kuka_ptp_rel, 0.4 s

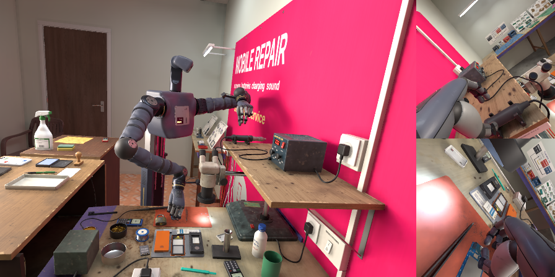R joints 49 51 -101 112 17 -91 117, 383 -294 8, -13 -16 -98, 77 -63 0, 0, tips 17 37 106, 19 57 108, 6 43 74, -10 40 66, -22 39 60. L joints 108 53 -88 123 79 -47 35, 491 60 470, 23 -25 -94, -65 68 -34, 46, tips 15 -16 125, 23 -77 125, 6 -78 125, -10 -41 66, -21 -39 59. Torso joints 762. Base. Camera 1062 -1046 630, -56 80 -21, 80 59 9

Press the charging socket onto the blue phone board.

R: PTP_REL {A1 -0.11, A2 -0.56, A3 -0.44, A4 -1.04, A5 -0.13, A6 0.59, A7 0.34}
L: PTP_REL {A1 0.02, A2 0.02, A3 0.02, A4 -0.10, A5 0.15, A6 0.01, A7 -0.15}
L: GRIP(46.0)
